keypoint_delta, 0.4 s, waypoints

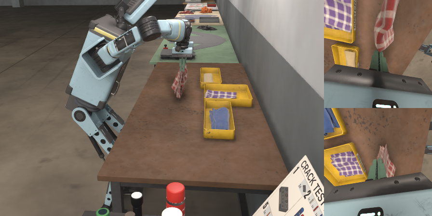R 108 501 1862, 0 100 0, -99 0 12, 2. L 128 499 2027, 1 100 0, -99 1 13, 2. Base. Camera 701, -1 37 93, 100 1 0

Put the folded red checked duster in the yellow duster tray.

R504502499503499500494499502 L504502500503499499494499500 B578500500
